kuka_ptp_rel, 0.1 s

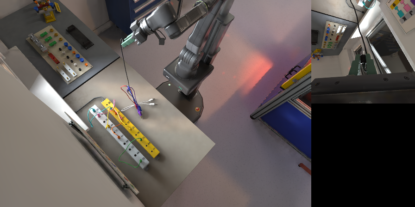R joints -4 -6 87 -35 64 68, 460 -138 604, 58 -47 -66, 76 60 25, 13. Torso joints 507. Base. Camera 808 355 1302, -31 -25 -92, -71 71 5

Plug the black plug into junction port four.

PTP_REL {A1 -3.39, A2 -0.14, A3 -1.03, A4 0.16, A5 0.15, A6 -0.34}
GRIP(0.0)
